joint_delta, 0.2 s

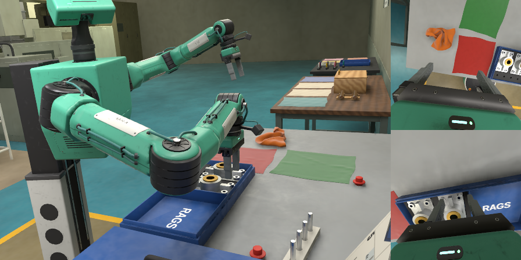R joints 73 36 -77 112 79 -98 96, 515 -119 104, -1 0 -100, -37 -93 1, 57. L joints 100 69 -75 105 -85 98 -162, 563 404 330, 24 -9 -97, -33 -94 0, 110. Torso joints 680. Base. Camera 507 -1120 526, -9 96 -27, 99 7 -7

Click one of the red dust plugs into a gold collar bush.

R493560511506504506446497 B500500500
